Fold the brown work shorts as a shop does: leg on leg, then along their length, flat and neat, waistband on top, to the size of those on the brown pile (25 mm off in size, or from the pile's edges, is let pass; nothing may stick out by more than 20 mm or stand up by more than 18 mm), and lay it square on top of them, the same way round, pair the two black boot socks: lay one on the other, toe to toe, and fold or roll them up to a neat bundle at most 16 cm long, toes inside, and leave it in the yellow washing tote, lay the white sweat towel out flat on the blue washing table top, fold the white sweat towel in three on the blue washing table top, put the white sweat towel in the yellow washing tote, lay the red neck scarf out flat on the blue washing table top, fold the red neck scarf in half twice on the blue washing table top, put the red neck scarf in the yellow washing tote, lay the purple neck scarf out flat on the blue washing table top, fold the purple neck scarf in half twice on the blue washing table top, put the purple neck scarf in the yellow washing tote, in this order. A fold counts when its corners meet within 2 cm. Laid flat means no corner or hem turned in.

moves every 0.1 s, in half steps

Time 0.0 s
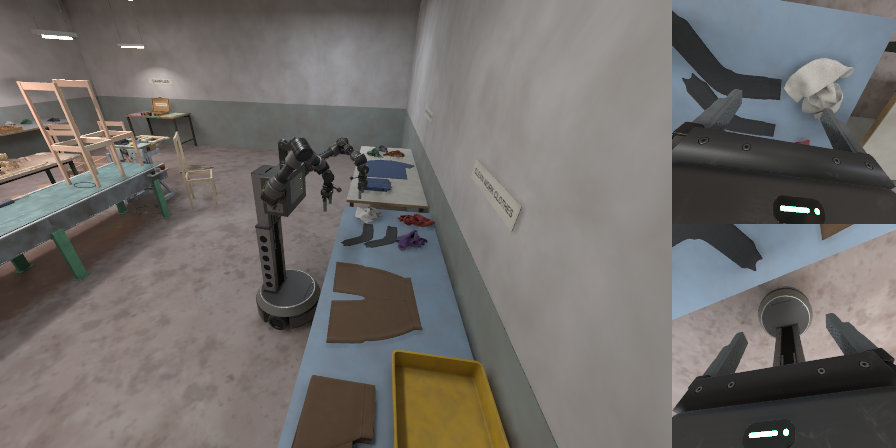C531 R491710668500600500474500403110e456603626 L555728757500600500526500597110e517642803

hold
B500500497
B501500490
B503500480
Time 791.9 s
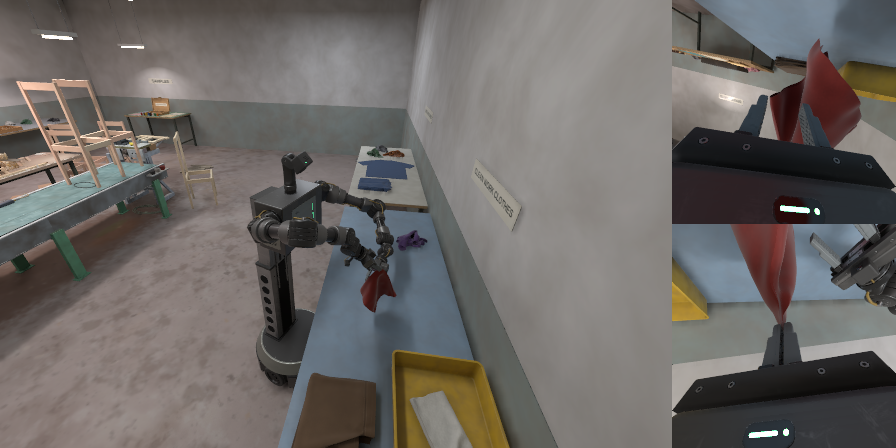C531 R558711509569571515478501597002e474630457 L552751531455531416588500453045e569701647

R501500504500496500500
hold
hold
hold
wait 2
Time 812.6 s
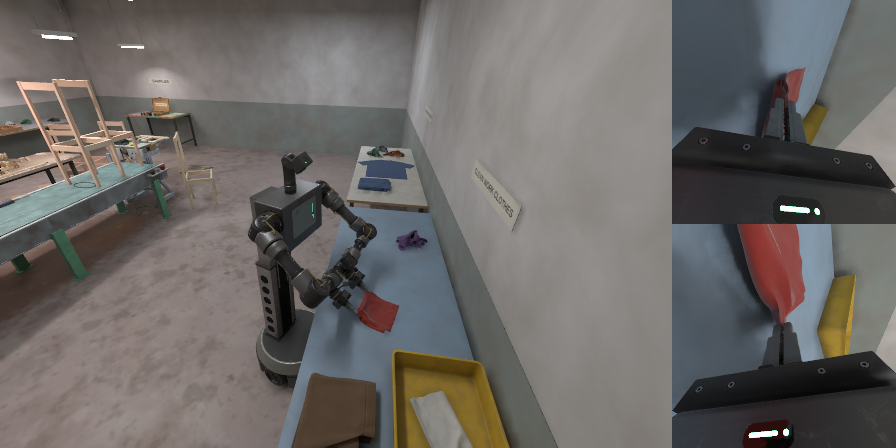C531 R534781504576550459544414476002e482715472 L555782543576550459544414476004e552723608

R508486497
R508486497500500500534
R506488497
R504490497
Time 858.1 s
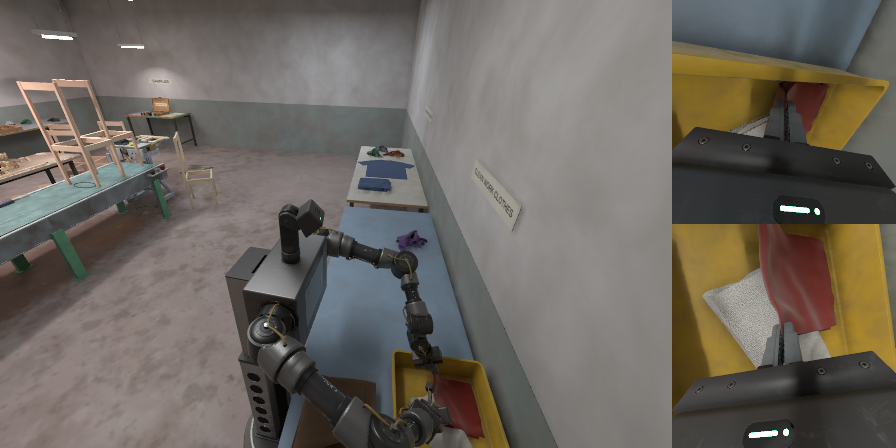C531 R600774380549578539587453487004e530682319 L610777422547588493587452487004e575680478

R466524503497502509500e495510497 L466524505501498508500
R470518505497502509500 L472518504501498508500
R477514506497502509500 L478514503501500508500
R483510505 L482512503501500506500
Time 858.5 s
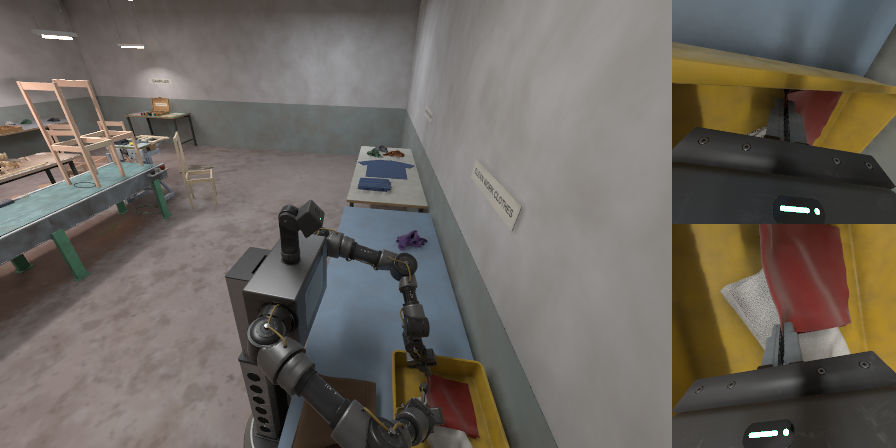C531 R594779381544582537590458486004e529683319 L604781423542590494589457487004e575682478

R486508502499500504500 L488508502501500504500
R492506499 L492504499501500504500
L496502501
hold
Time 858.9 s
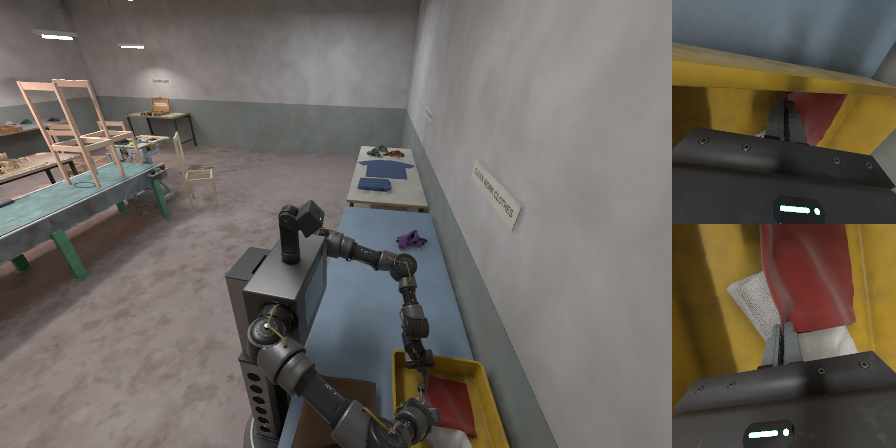C531 R592780381543583537590459486004e529684319 L602783423540591494590460486004e575683478

hold
L500498500
hold
R498500500
R496500501 L498502500
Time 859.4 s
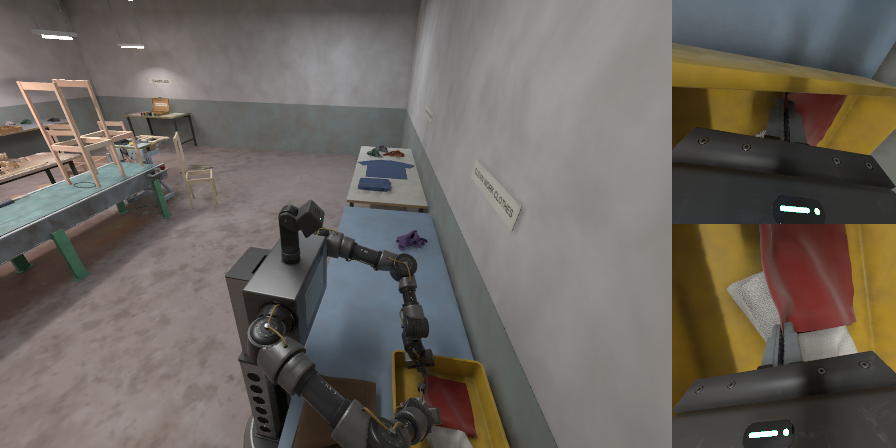C531 R592780381543583537590459486004e529684319 L602783424540591494590460486004e575683478

R494502501498500502500 L494504501500500502500
R492504501499502504500 L490508502501500504500
R490504502499502506500 L490510502499500504500
R490504502 L492510501499500504500
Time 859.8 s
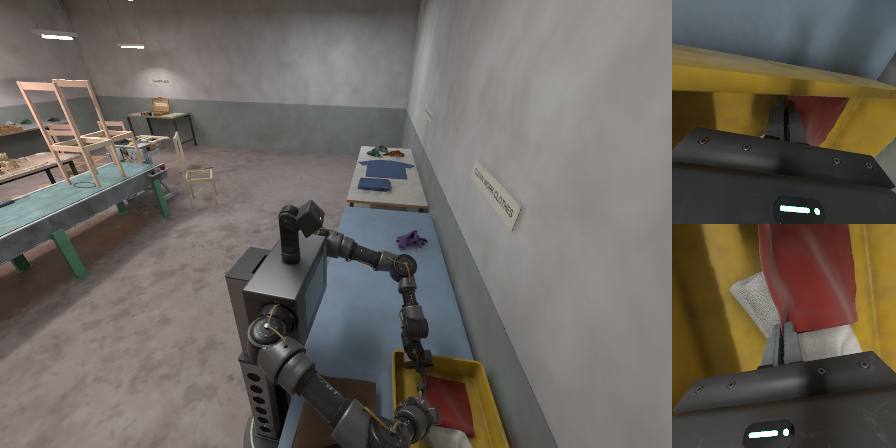C531 R591781381541584536591462486004e530684319 L600784424538592494591461486004e575684478

R494502501498500502500 L494506501
hold
hold
L500500500500500500509
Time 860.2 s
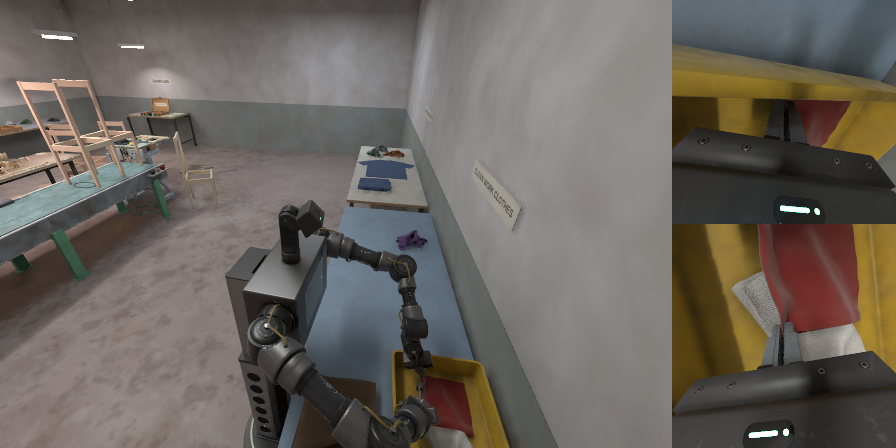C531 R590781381540585535592462486004e530684319 L600785424537593494592462486004e575685478

R498500502500500502500 L498500500500500502500
R498502502501500504507 L496500501501500504510
R494502501501500506500 L494500501501500506506
R492500499501500508516 L494500503501500508506
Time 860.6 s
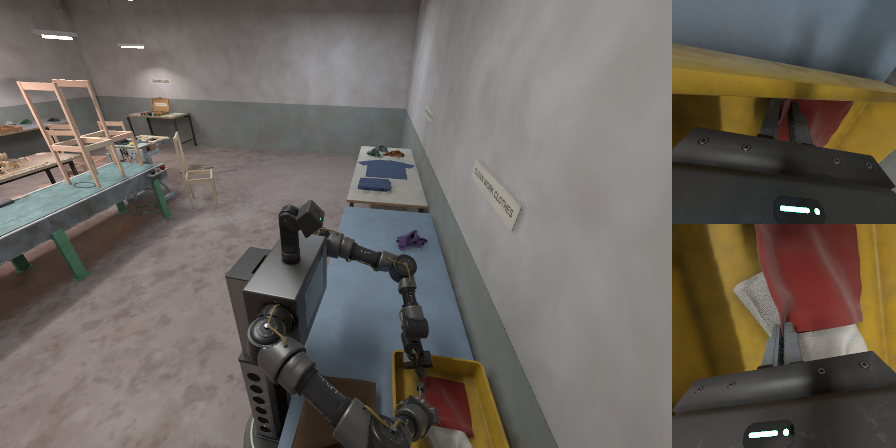C531 R590781382538585535592465486006e530684320 L599785424535594494593465486014e575685478

R490500502502500510500 L492500503502500510500
R490500502502500510510 L488500502502500510519
R488502502500500512500 L488502502502500510500
R488500502500500512510 L488502502502500512510
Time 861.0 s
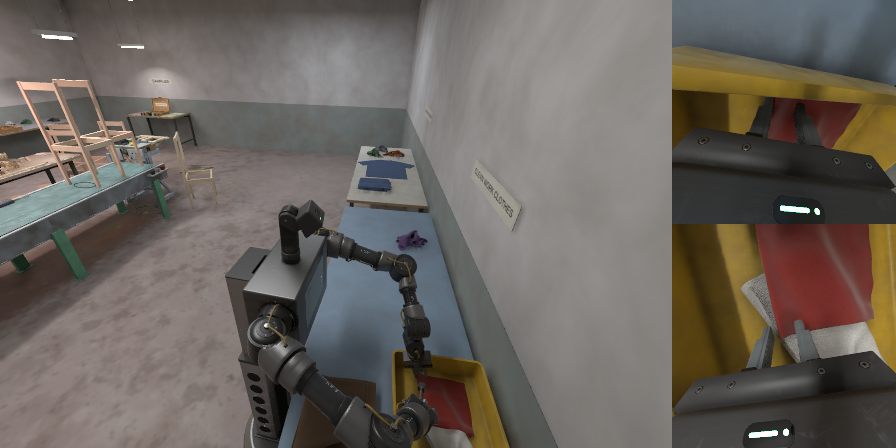C531 R587782382532588536595472486030e531683320 L597785424528596495595471486030e575685478

R486500502500500512500 L488500502502500512500
R486500502498500511509 L486498502502500510509
R486498502498500511500 L486498502502500510500
R488498502497500509500 L488498502502500510503
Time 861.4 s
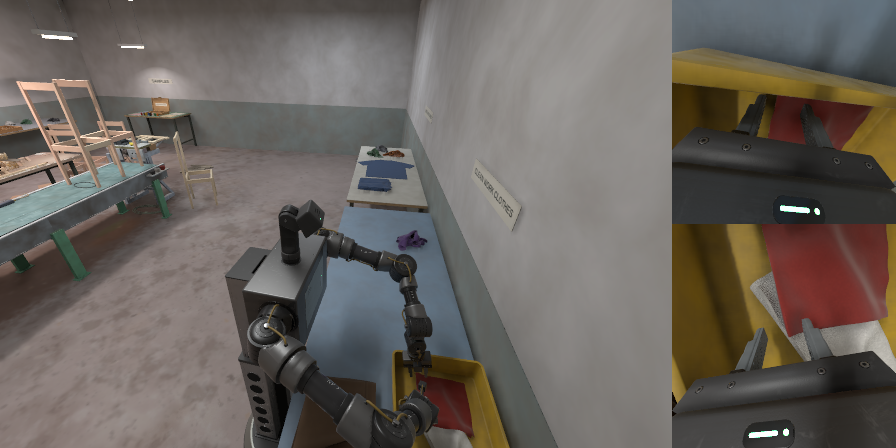C531 R585782382525590535597479486049e532681322 L594785425521598497597479485049e575684478

R492498501499500506503 L492498501
R494498501499500504500 L494498501501500504500
hold
hold
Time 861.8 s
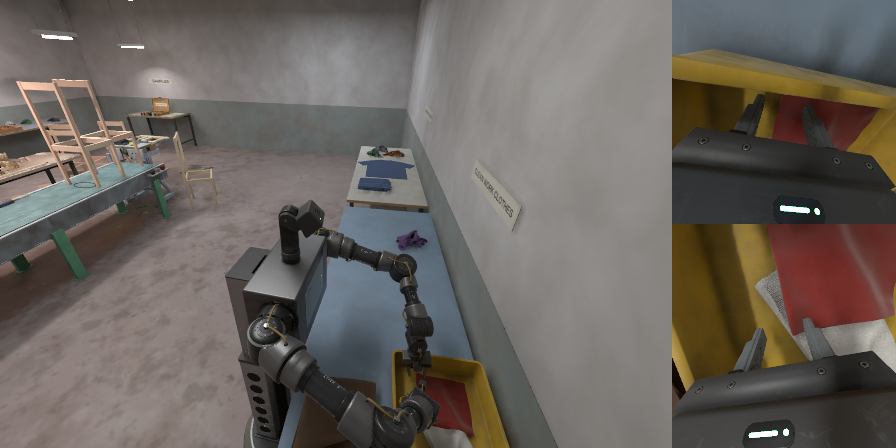C531 R583781383522591534597482486052e533680323 L593785425517598497597483485052e575684478

L500500500
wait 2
R500496500 L500496500
R500492502498502502500 L500490500
R500482502496502503500 L498480500500500502500e503480495
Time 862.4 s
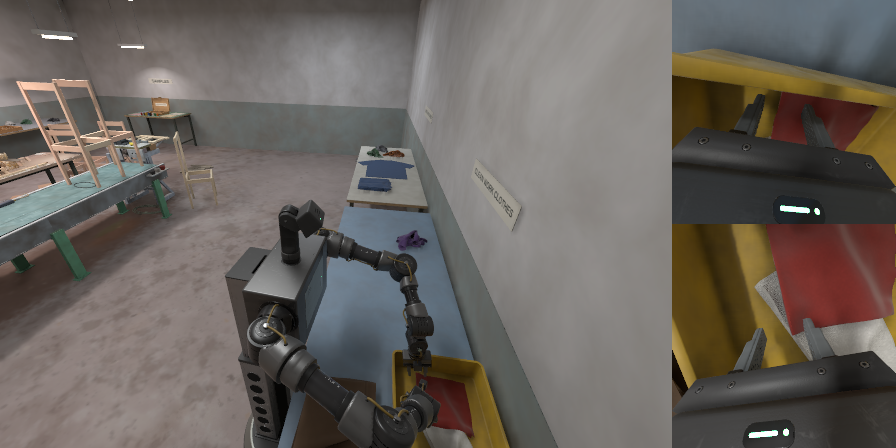C531 R584780383521592534597483485052e533680323 L593784425517599497597483485052e575684478

R498472502492500503503 L498470500501500504503
R498460500489502506500 L498458500
R496452501487502506500e515450518 L498448500501500504500
R496444501488502504500e512444514 L496438503
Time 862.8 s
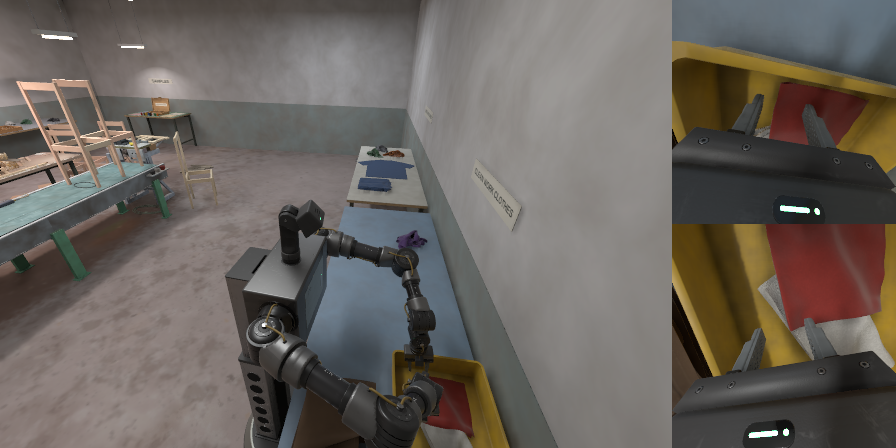C531 R583772383519595527598485485055e536673325 L593774425515599498598485485055e576677479

R494438499488502502500 L494432503
R491436497488502502500 L493430505
R489434496490500502497 L491428506500500498497
R487436496490500500500 L489430508
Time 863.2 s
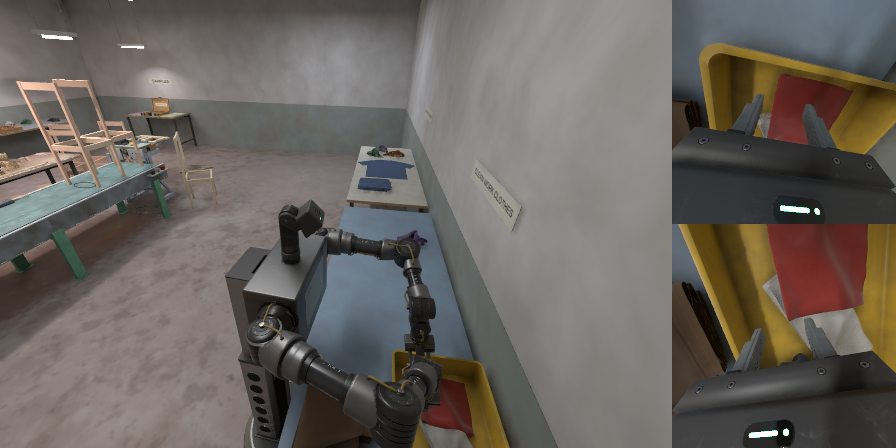C531 R581758382518596519598485485054e536661326 L591760426515599497598484485055e577667482

R485438494492502499500 L487432510500500498500
R485444494492502499500e495446505 L487438510e500450514
R485450494492500501500e495452505 L487446510500500498500e497446509
R487460496494500501500e495462505 L489456510
